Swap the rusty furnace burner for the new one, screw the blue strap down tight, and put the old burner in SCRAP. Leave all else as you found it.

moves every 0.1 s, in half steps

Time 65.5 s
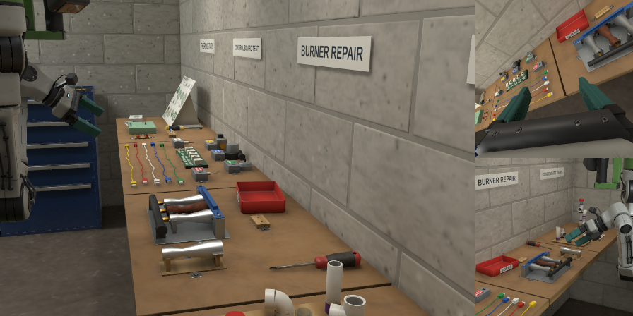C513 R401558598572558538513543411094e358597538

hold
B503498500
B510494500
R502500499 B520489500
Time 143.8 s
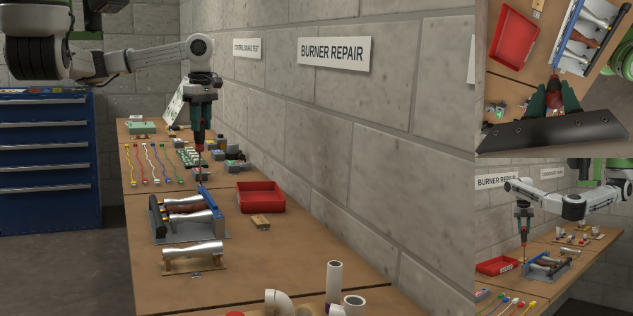C513 R474562597500600500434500425031e393518607

R500504500500488500500
hold
hold
R500494500
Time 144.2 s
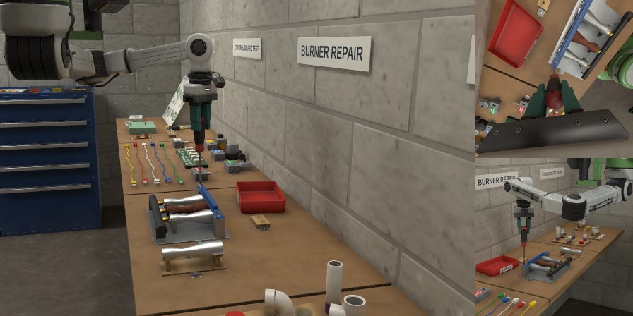C513 R474562597500600500438500422031e393518607

R500480500e504502500
R503462494499502498500e509502500
R507454484e518502499
R519464464497506499500e536492499
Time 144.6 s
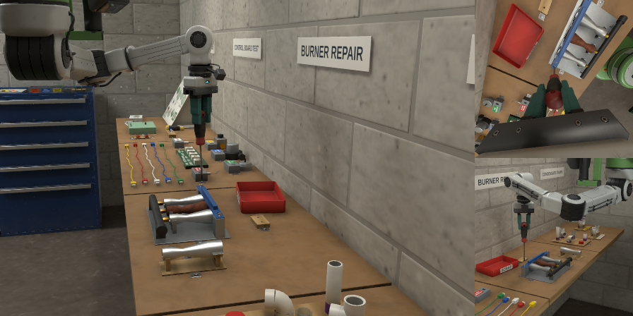C513 R474555595501600500437500422031e395518607

R535482440496512500500e545496498
R552494412493518499500e565502494
R565498389492522498500e586506487
R576500372491526496500e601496481
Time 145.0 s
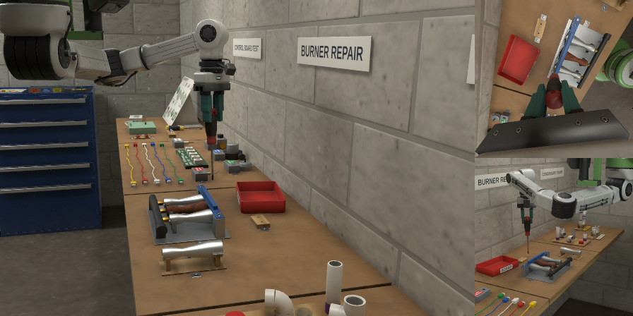C513 R485553578501600495428497430031e409518606

R581500364490528494500e610492472
R583500361487528493500e610502463
R583502361486528492500e607508455
R581516369482526492500e596524450
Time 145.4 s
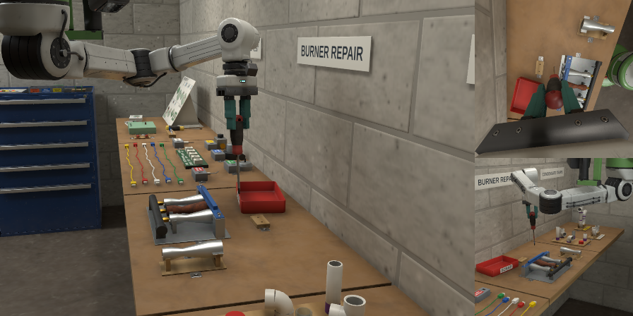C513 R502554549504599486415496447031e432517598

R578528380478526489500e580544447
R573544396472524486500e554564452
R566560409465522483500e532584455
R562570422464520481500e516598455
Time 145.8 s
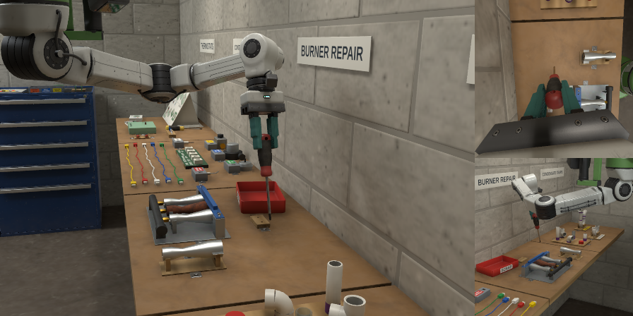C513 R518563526508594466407495464031e446530588

R557574430465518483500e510594451
R548570442471514484500e505578456
R538564452479510486500e502562462
R523554467488504491500e499544473
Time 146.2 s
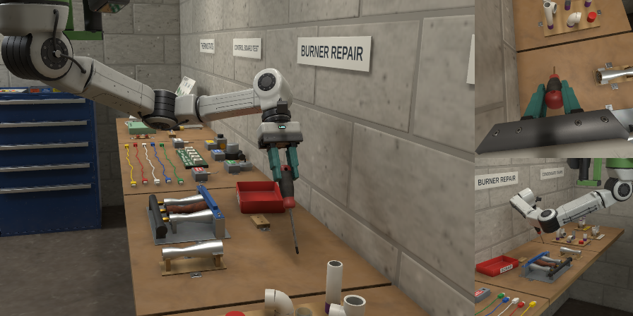C513 R528577512513584447403499476031e448546578

R513542482
R504532498497500499500
R497528511
R491536525502500499500
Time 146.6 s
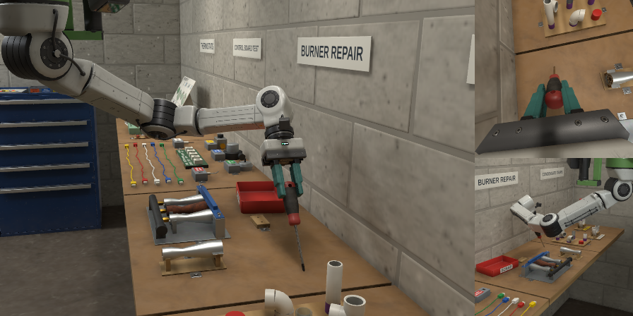C513 R529584510514582444403500476031e446551576

R488550536
R487566543505500502500
R487572543508500502500e478516505
R490570540508500502500e482512505
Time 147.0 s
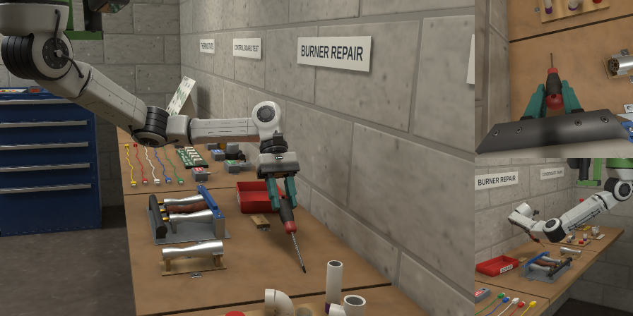C513 R527596519514582444403501476032e440556577

R490574535508500502500
R493574529512500505500
R494572522518500504500
R497558515518500504500
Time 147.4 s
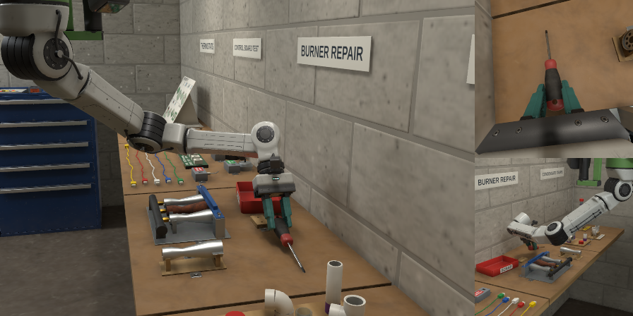C513 R525612525512586450403500476032e438560575

R499542510514500504500
R498524505511500503500
hold
hold
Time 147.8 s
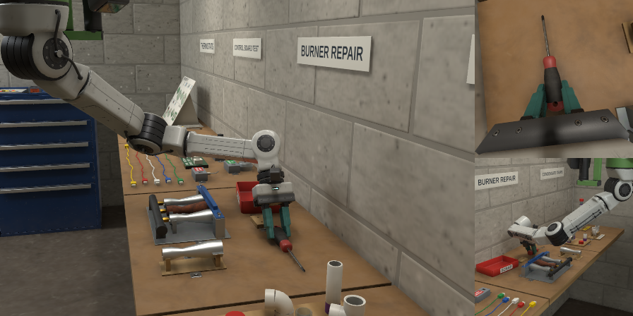C513 R525617526512588454403501476031e439560574

R499508503505500502516
hold
hold
hold
R500502500
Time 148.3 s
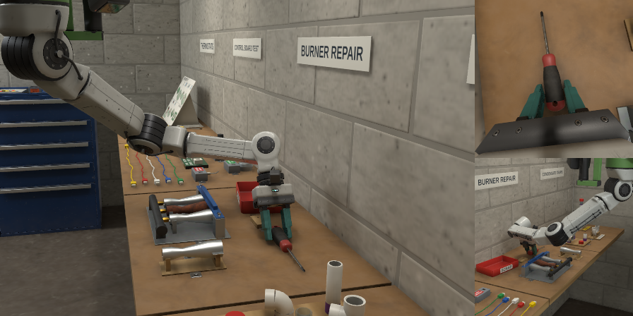C513 R525618527511589455403500476045e439561574

hold
hold
hold
hold
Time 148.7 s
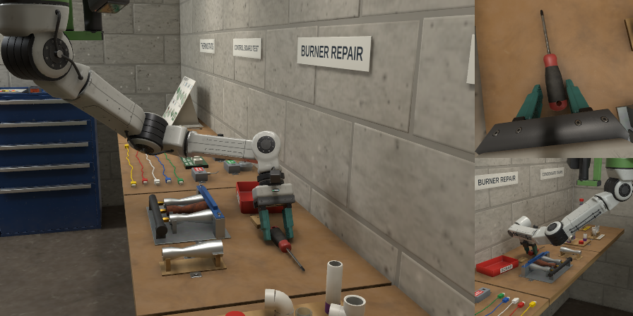C513 R525618527511589456403500476047e439560574

R500482500
R500462500e503480514
R500434500
R497416499502504499476
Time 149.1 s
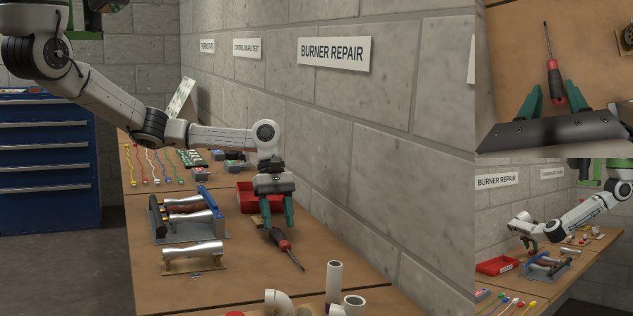C513 R525608527511589456403501476047e440557577

R491422500503516494500
R486440503508532486500
R475466505514554479500e495472523
R467486507519572472500e490476524
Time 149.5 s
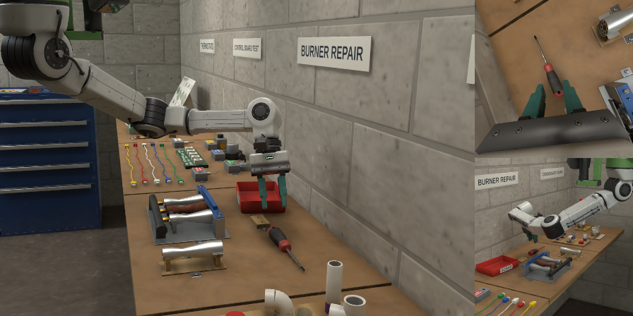C513 R521597527510591460401513507031e440550582

R463498507521584468500e486480521
R461498508522588470500e486480521
R461496508523592471500e488478520
R461498508522594474500e490476519
